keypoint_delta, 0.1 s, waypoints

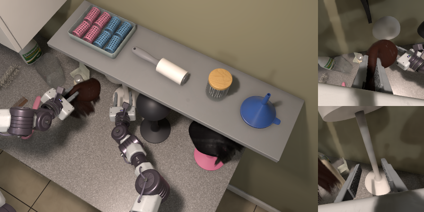R -176 1310 689, -5 21 98, 100 0 5, 54. L -342 1123 606, 34 53 78, 70 41 -58, 17. Camera 1473, -1 90 43, 100 1 0

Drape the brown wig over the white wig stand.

R502501500501501500501502498 L501499499496498503505503496
